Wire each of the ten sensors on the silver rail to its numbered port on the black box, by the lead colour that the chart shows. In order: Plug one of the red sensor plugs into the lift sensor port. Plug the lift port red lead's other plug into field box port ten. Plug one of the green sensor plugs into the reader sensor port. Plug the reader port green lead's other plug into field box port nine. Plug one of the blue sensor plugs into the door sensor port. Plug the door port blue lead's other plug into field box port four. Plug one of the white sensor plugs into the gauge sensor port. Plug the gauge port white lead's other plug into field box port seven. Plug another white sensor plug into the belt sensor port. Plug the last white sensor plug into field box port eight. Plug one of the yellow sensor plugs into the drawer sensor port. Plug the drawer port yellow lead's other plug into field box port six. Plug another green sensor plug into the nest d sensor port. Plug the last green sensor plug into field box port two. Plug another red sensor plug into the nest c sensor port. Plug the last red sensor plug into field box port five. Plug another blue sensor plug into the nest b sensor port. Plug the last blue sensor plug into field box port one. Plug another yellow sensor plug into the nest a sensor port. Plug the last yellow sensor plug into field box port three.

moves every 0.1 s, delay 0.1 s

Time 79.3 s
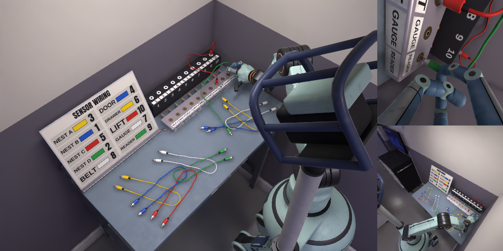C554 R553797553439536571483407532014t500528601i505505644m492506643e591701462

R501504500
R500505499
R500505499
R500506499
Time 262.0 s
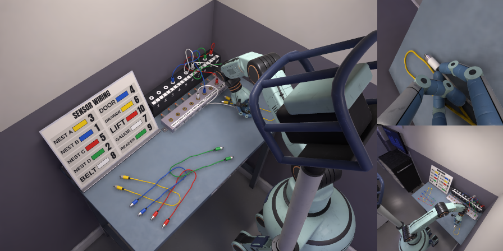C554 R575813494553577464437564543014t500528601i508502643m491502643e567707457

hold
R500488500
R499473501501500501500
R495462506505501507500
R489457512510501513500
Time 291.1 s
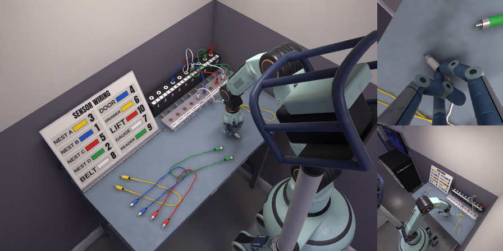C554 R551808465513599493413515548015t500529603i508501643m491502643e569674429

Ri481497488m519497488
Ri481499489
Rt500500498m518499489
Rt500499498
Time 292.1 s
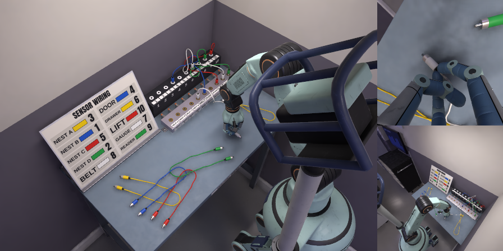C554 R550806465513599493413515548013t500528601i508499642m492500642e569672428

R494460517505501509500
R490463528507501511500
R487469536507501511500
R485474541507501511500
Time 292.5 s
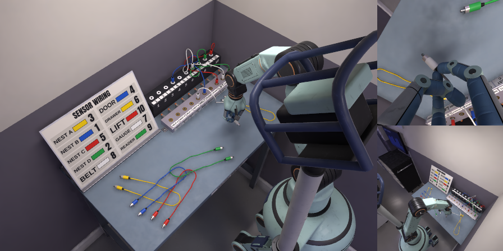C554 R547790472501600500413501549013t500527601i508499642m492500642e577665420

R485477542506501511500
R485479543506501511500
R484481544507501511500
R483483544507501510500
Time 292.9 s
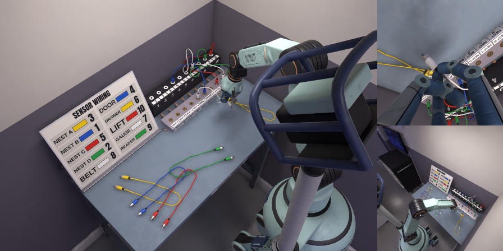C554 R540779490485598509415482549013t500528601i508499642m492500642e580665422

R483484544507501510500
R483485544507501511500
R484486545507501511500
R484488546507501511500
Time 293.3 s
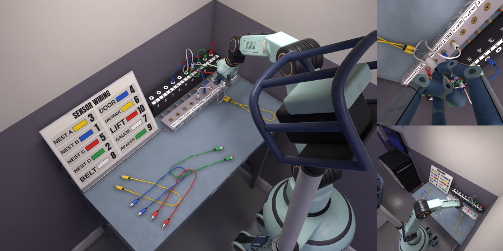C554 R532771510470594519420465548013t500528601i508499642m492500642e579669429

R483490546507502511500
R482491546507502511500
R482493547508501512500
R483496548508501512500
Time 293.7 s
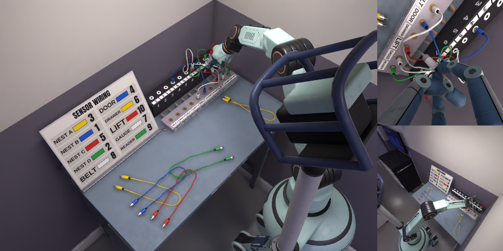C554 R524766530457586528427449546013t500528601i508499642m492500642e578676438

R482499547508501513500
R482505546509501514500
R484512544509502514500
R489520530508502512500
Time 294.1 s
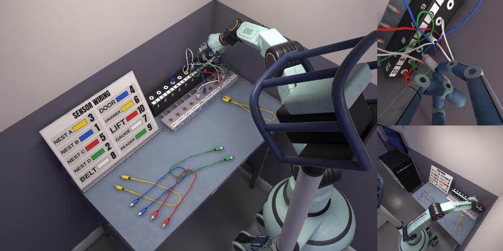C554 R516765551442573537439431539013t500528601i508499642m492500642e577689450

R494525515506501509500
R498523505503501505500
R499518501
R499510500501500501500
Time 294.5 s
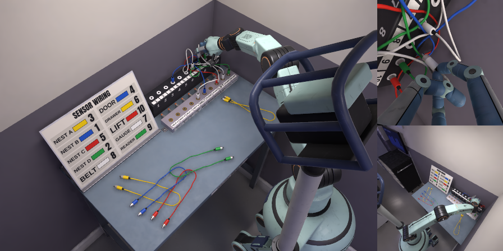C554 R512773560434562543449422535013t500527601i508499642m492500642e577699457

R500504500
hold
hold
hold
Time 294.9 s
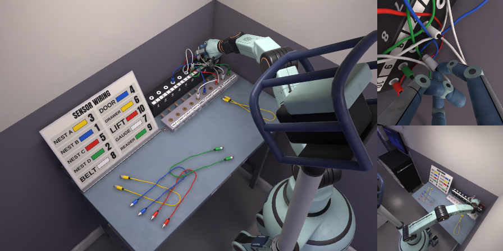C554 R512776560434561544450421534013t500528601i508499642m492500642e576700458

hold
hold
R506502501501500502500
R512505503502500503500
R510507503502500502500
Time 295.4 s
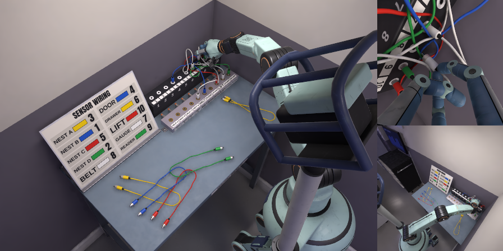C554 R513777560433560544451420534013t500527601i508499642m492500642e577700458

R505509501501500501500
R502509500
R500507500
R499504500
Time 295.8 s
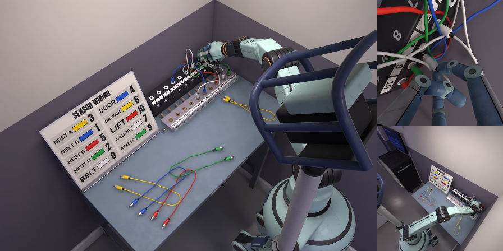C554 R516780561432558545452418532013t500528601i508499642m492500642e578702459

R498502499
R495501499
R493501499
R492501498
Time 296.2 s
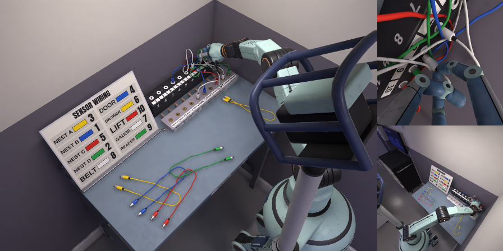C554 R515782561432558545452418532013t500528601i508499642m492500642e578702459

R491500498
R491500498
R493500499
R495500499
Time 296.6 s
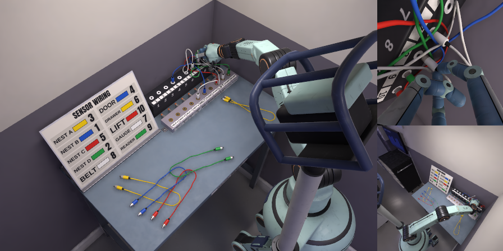C554 R511782560432558545452418532013t500528601i508499642m492500642e576703459

R497500499
R501500500
R505500501
R507499501
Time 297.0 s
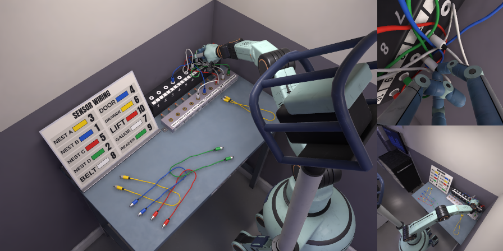C554 R510782560432558545452418532013t500528601i508499642m492500642e575703459

R506499501
R505499501
R503500501
hold
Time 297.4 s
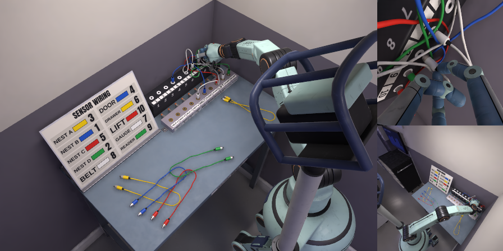C554 R513781560432558545452418532013t500528601i508499642m492500642e577702459

hold
hold
R500500501500500499500
R500501501501500498500
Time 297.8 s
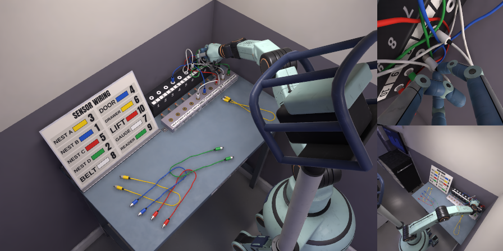C554 R513781560432558545452418532013t500528601i508499642m492500642e577703459

R500503500
R500504500
R501505500
R501505500
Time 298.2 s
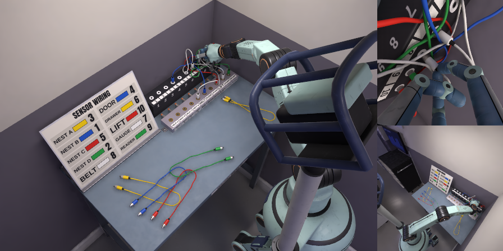C554 R513783560433558546451419531013t500528601i508500642m492500642e576703459

R500506499
R500507499
R501509500
R501510500
